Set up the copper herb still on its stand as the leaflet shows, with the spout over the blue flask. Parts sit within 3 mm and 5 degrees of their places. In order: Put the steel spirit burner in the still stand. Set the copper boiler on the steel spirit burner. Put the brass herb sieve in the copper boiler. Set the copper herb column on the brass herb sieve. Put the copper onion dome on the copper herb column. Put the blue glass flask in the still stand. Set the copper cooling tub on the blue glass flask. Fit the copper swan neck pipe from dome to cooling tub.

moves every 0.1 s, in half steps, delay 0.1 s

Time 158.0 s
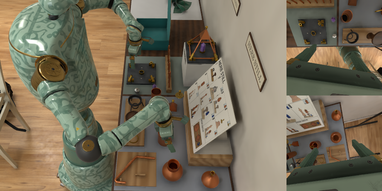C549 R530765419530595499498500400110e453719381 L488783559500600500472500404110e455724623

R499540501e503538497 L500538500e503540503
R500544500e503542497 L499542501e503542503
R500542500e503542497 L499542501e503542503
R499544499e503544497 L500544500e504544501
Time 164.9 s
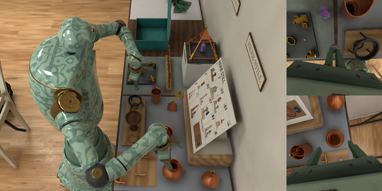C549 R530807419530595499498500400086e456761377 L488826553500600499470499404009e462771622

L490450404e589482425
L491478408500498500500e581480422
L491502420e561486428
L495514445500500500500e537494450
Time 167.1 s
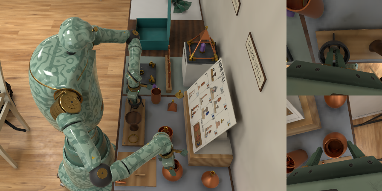C549 R536824418530595499497500400065e458769381 L486837528501600499471500404009e482772600

R500502500500500500490
R500502500500500500490
R500502500500500500490
hold
hold
hold
L500500500
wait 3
L500500500500500500510
hold
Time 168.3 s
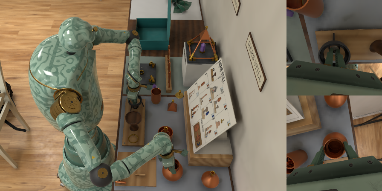C549 R536824418530595499496500400059e458769382 L486838528501600499471500404009e482772600

hold
hold
R500496500 L500494500
R499484501 L500482500
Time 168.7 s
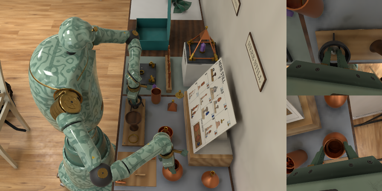C549 R536824418530595499496500400059e458769381 L486838528501600499471500404019e482772600

R492462509500498500500 L500462500
R476436527501496499500 L497436500
R460420550501490499500 L503422500
R449412567500484500500 L515432495
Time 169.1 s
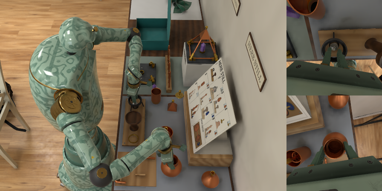C549 R533815422531595500499500400059e458766380 L486828528501600499471499404019e484768601

R445414580500478500500 L542450494500498500500
R445418589500476500500 L581466494499494496500
R445422594500476500500 L610478501498490493519
R445428600500476500500 L625486515498490490500
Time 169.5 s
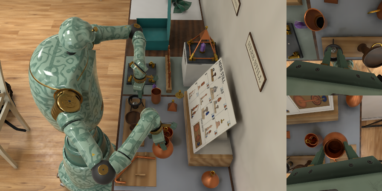C549 R521796441531595504516500401059e463758381 L501818527503600499474500403028e488760599

R445436606500476500500 L629494530498488487500
R447442610501474501500 L627500547498488487500
R447452613501474501500 L623504560498488487500
R446464617500476500500 L619510570498490487500
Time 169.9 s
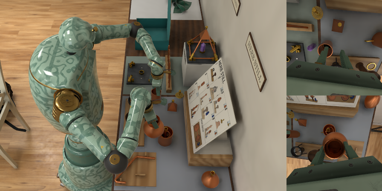C549 R512786461529595509531500405059e473755388 L524817534509600498481500402038e488758599

R444476621500476500500e568474588 L610516573500490489500
R443490620500476500500e561476592 L598522572500492492500
R441504619500474500500e554480597 L580526561498496493500
R439518616501474501500e544490604 L550526540
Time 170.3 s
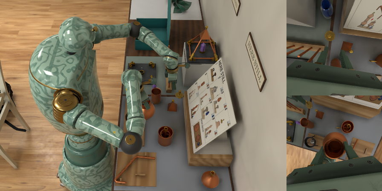C549 R500782486527595513546499411059e487750406 L547821548515599498488500401038e488758600

R438532610501476501500e533496601 L524520521
R435546604501480499500e526498603 L509512508
R435556596501484499500e517498600 L503506503
R439562583e510502593
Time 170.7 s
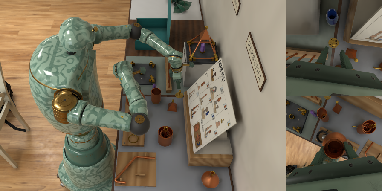C549 R488791508525595517560499420059e495748428 L552825552517599498488500401038e488760599

R452556565501496501500e504500576 L500500500
R467542540e501498551
R481524520
R490512507
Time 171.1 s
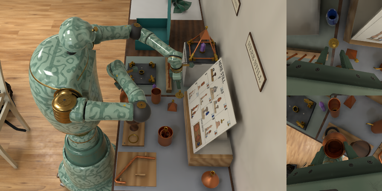C549 R480801520524595518562499421059e496748444 L552825552517599498488500401038e488760599

R496504504
R499500501
hold
hold
hold
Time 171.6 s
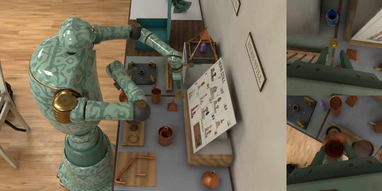C549 R479802521524595518562500421059e496749445 L552825552517599498488500401038e488760599

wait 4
L497498500
hold
hold
hold
R507498507 L500508500
R517498517 L503522500500498500500
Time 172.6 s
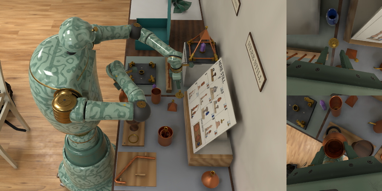C549 R479802521524595518562500421059e496749445 L552825552517599498488500401038e488760599

R532500528 L507542501
R539502535 L510554501
R533504529 L510552498
R522504518 L507540498501500499500
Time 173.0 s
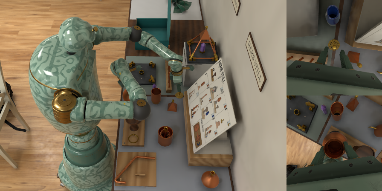C549 R485803526524595518562500421059e496749448 L553833552517599498489500401038e488764596

R509504508 L504528499
L503520500
hold
R499500499
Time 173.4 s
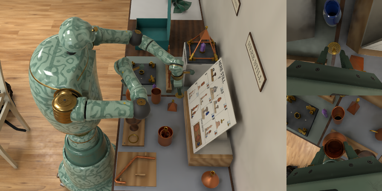C549 R488804528524595518562500421059e496750449 L554840552517599498489500401038e488767593

hold
L497500500500500500462
hold
hold
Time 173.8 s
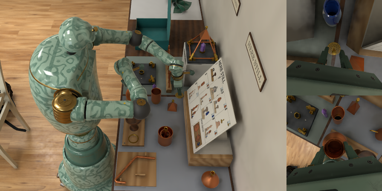C549 R488804528524595518562500421059e496750449 L554841552517599498489500401020e488768593

L500498500
R499500501
R499506501
R497510500
R499512499
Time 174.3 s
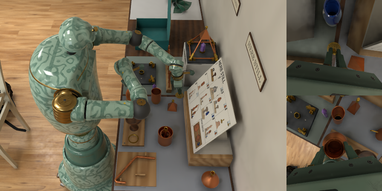C549 R488805528524595518562500421059e495751449 L554841552517599498489500401012e488768593

R499510499
R500506500
R499502499
R499500499
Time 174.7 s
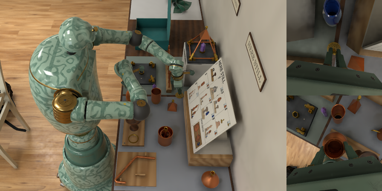C549 R488808528524595519562500421059e495752449 L554841552517599498489500401012e488768593

hold
hold
R499502499500500500519
hold
hold
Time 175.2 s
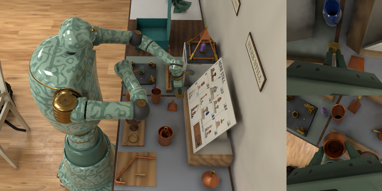C549 R488808528524595519562500421078e495752449 L554841552517599498489500401012e488768593

R499498501
R499490501 L499492499
R500476500 L499478499
R501464490 L493456499500498500500
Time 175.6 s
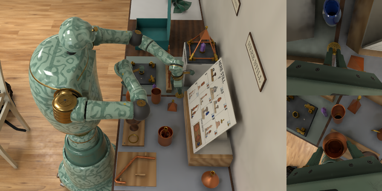C549 R488807528524595519562500421078e495752449 L554840552517599498489500401012e488768593

R505454477500502500500 L484428496
R512456450500504500500 L472406492500496500500
R522464416501510499500 L456394485500494500500
R532478389503514497500 L439394480500492500500
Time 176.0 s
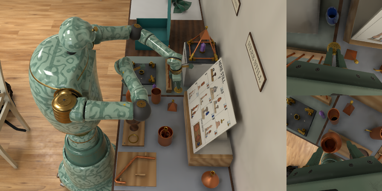C549 R490798521524595518560500420078e496747444 L550824551518598499491500400012e488761598

R537490380503516497500 L425402475500492503500
R540502378501516496500 L415414473500492503500
R543512378501518496500 L406422471500494503500
R540522378501518496500 L398434468500494503500
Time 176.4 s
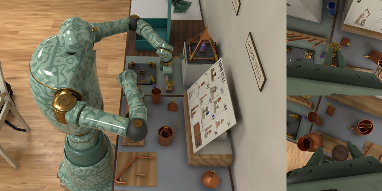C549 R498797496529594518551500414078e492745418 L535804546518598500496500400012e486751606

R539530376501518496500 L390442464499492501500
R532536383501514496500 L388452464499492501500
R525540396500510497500 L385460464500492503500e507492490
R518536415500506500500 L382470461500492503500
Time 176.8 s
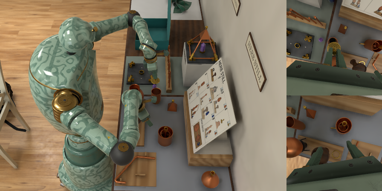C549 R506803471534593516541501409078e479748394 L513793539518598500501500400012e484745609

R512526445500504500500 L380480460500494503500
R505516469 L385492461500496503500
L397504465
L420514473499498501500
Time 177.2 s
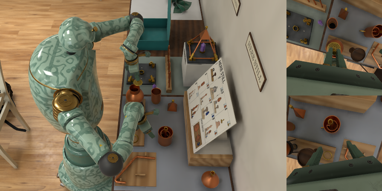C549 R508808460534593515539501408078e468750383 L486790530517598501505500400012e490745600

R500498500 L450518483
L476516491
L489510495
L494504497
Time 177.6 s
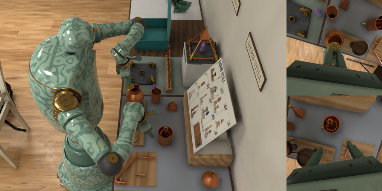C549 R508808460534593515539500408078e468750383 L480793528517599501506499400012e492748596

L497502500
hold
hold
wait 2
L516498501501500499500
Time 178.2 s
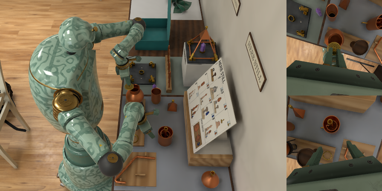C549 R508808460534593515539500408078e468750383 L479793528517599500506499400012e492748596

L528500502
L534504502503500500500
L530506504
L517506503
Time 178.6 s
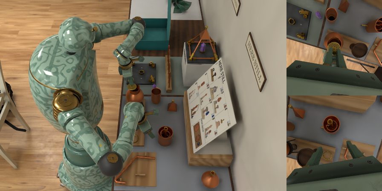C549 R508808460534593515539500408078e468750383 L485794528517599502506501400012e491748597

L507504501
L500502500
L499502499
L499508499
